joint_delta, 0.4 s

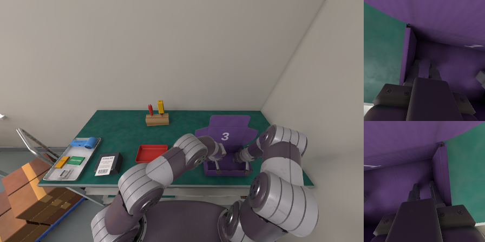R joints 29 14 60 84 45 9 -74, 414 -360 20, 29 -3 -96, 1 -100 4, 29. L joints -51 43 32 66 -27 30 73, 415 -176 25, 29 -1 -96, 0 -100 1, 28. Torso joints 662. Base. Head 1 44. Camera 19 0 762, 72 1 -70, 1 -100 0

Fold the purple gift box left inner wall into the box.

R511487553449534525464501 L505512509498491480506502 T498 B500500500
